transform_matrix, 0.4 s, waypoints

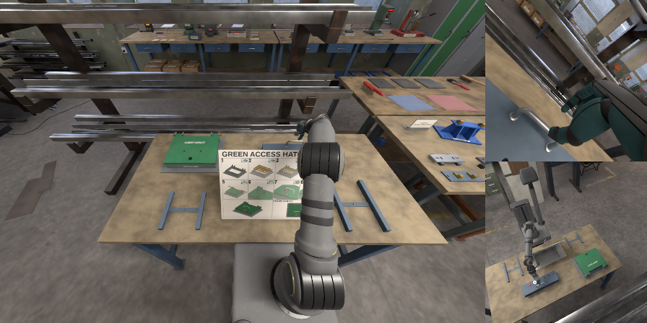R 666 -129 142, 17 0 -98, 98 0 17, 17, tips 13 19 104, 13 60 105, 6 37 62. Base. Head 0 49. Camera 18 159 677, 66 0 -75, 0 -100 0
matrix: 0.002 0.985 0.174 0.666 1.000 -0.002 0.001 -0.129 0.001 0.174 -0.985 0.142; gripper: 0.017; thumb: 0.013 0.019 0.104; index: 0.013 0.060 0.105; middle: 0.006 0.037 0.062
base: 0.000 0.000 0.000
head: 0.000 0.851

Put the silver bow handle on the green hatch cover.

matrix: 0.010 0.985 0.173 0.676 1.000 -0.008 -0.010 -0.130 -0.008 0.173 -0.985 0.085
head: -0.002 0.850
